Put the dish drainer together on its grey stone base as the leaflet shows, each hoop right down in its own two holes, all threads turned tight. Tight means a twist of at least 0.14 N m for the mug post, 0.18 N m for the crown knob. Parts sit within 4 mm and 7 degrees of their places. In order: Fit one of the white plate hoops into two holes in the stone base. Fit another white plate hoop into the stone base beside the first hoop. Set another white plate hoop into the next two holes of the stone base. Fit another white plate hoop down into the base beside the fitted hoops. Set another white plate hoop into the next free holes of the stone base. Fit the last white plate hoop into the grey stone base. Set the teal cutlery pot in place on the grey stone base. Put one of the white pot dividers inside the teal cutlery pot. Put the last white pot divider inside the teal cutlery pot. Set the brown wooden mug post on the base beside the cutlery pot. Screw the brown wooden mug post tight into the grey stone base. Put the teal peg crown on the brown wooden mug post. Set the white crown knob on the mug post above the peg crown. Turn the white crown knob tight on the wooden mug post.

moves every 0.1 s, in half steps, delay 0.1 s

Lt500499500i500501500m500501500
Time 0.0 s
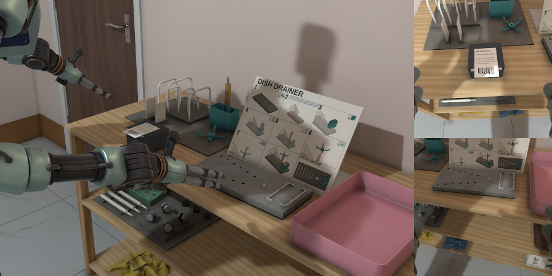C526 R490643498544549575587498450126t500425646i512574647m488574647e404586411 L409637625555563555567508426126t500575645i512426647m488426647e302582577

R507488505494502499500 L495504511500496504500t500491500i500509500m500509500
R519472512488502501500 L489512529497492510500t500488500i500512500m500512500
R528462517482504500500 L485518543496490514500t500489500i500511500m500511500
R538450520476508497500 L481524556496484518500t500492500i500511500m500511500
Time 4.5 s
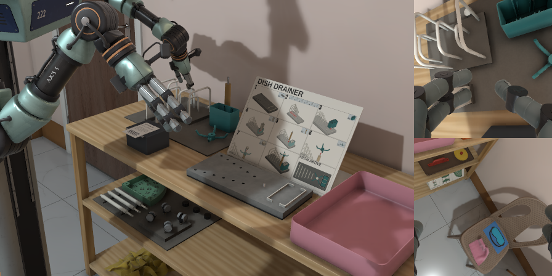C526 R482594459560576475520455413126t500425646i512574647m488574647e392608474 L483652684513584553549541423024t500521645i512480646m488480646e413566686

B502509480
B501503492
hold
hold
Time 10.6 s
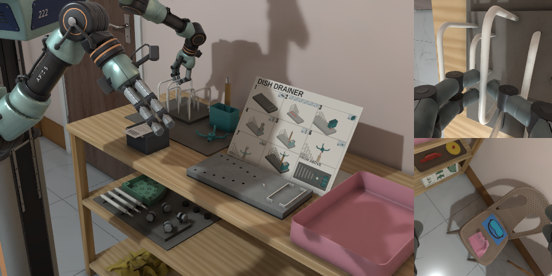C526 R477594456559576471515455412126t500425646i512574647m488574647e388608477 L471670741469590531564544437005t500512646i512490647m488490647e437575679

Lt500496498i500504498m500504498
Lt500492496i500506497m500506497
Lt500490496i500507497m500507497
Lm500506497
Lm500507497
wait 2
L498470500
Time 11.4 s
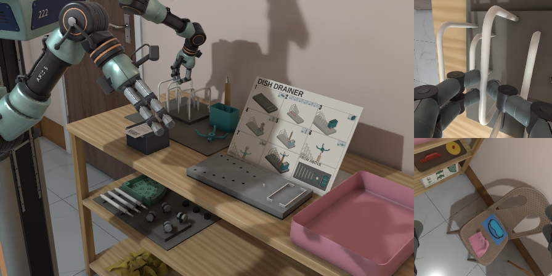C526 R477594456559576471515455412126t500425646i512574647m488574647e388608477 L471670741469590531564543437004t500511645i512491647m488491647e437575679

L498444500
L496430504500500502500
L495426506499496506500
L501414512504492517500
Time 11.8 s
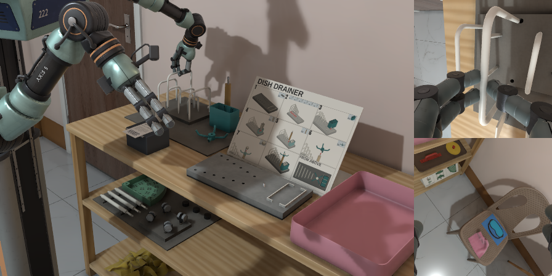C526 R477594456559576471515455412126t500425646i512574647m488574647e388608477 L470659742468590531564544437003t500511645i512491647m488491647e433566685

L506404519511490523500
L512412519522492521500
L510424521530494516500
L499434524533496514500
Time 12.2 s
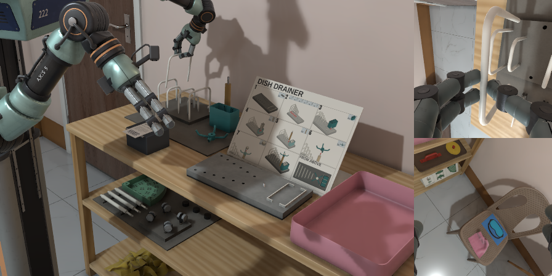C526 R477594456559576471515455412126t500425646i512574647m488574647e388608477 L472641747454580539560560447003t500511645i512491647m488491647e437559687

L489446525527496511500
L488470515515498506500
L493488505
hold
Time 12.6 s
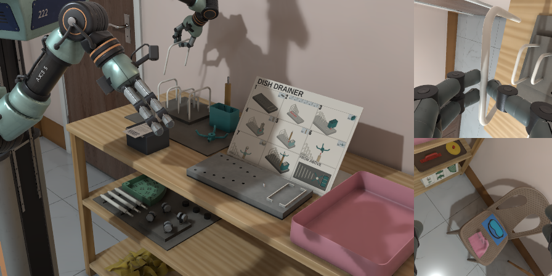C526 R477594456559576471515455412126t500425646i512574647m488574647e388608477 L471632751449570550557571458003t500511645i512491647m488491647e438557688

hold
B501499500
B505494500
B512485500
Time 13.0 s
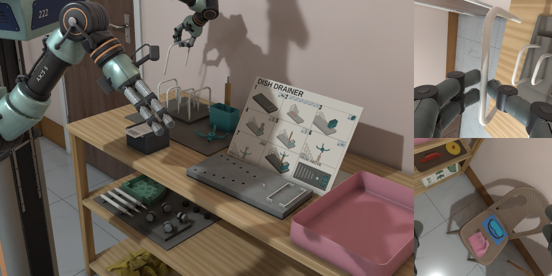C526 R477594456559576471515455412126t500425646i512574647m488574647e388608477 L472632751449570550557571458003t500511645i512491647m488491647e438557687

B520474499
B528464499
B535456499
B538452498
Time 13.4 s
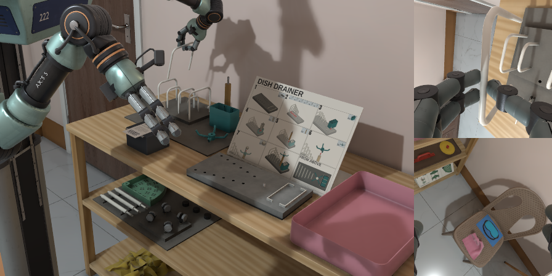C526 R482594442559575470514454412126t500425646i512574647m488574647e392608464 L477632737449570549557571458003t500511645i512491647m488491647e443556676

B539450498
B538452499
B534458499
B528465499
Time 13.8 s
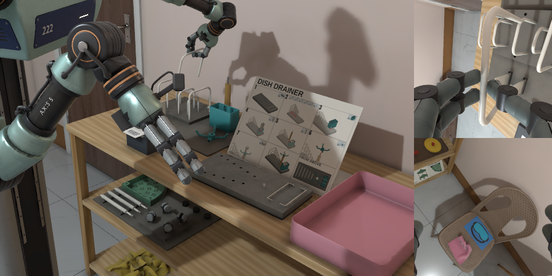C526 R491595415558576471514455412126t500425646i512574647m488574647e401608440 L487631710449570550556571458003t500511645i512491647m488491647e452557650

B521473499
B513483499
hold
hold
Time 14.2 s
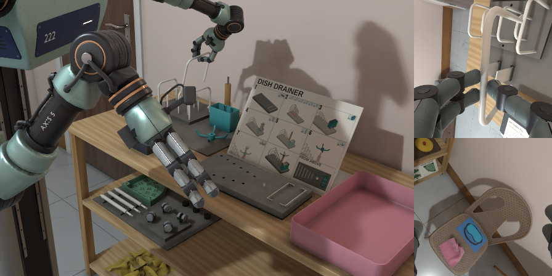C526 R495595402558576471514455412126t500425646i512574647m488574647e406608426 L492631698449570550556571458003t500511645i512491647m488491647e458557636

hold
hold
hold
hold
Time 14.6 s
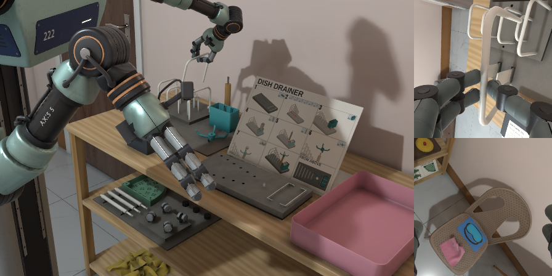C526 R494594405558575470514454412126t500425646i512574647m488574647e406608426 L491632700449570550556571458003t500511645i512491647m488491647e458557636

hold
hold
hold
hold
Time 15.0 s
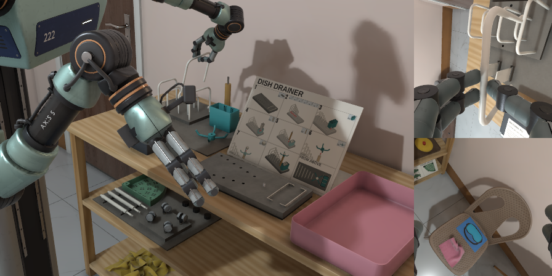C526 R495595403558576470514455412126t500425646i512574647m488574647e406608425 L492632699449570550556571458003t500511645i512491647m488491647e458557636

L496520481498504500500
L499540458498508500500
L501552440496510498500
L502556426494510495500
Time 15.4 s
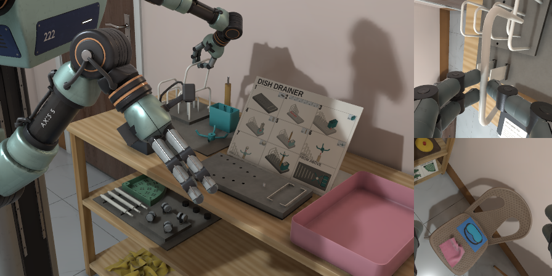C526 R495594404558576470514455412126t500425646i512574647m488574647e406608426 L492638694451571551555570455003t500511645i512491647m488491647e456558636

L508554416493508495500
L512546413491504493500
L519536408489502491500
L521524406489502491500
